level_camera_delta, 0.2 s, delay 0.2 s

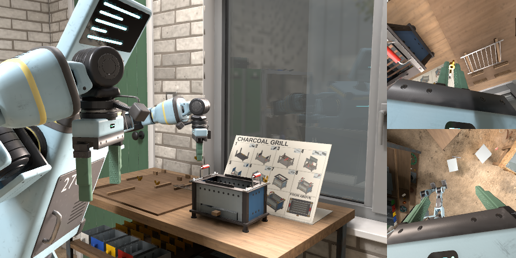R -165 177 683, 1 100 0, -20 0 -98, 110. L 23 293 1568, -1 100 -1, -13 1 99, 13. Base. Camera 482, 0 11 99, 100 0 0

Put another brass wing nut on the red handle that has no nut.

R500500500 L557488432500478500487 B500500500
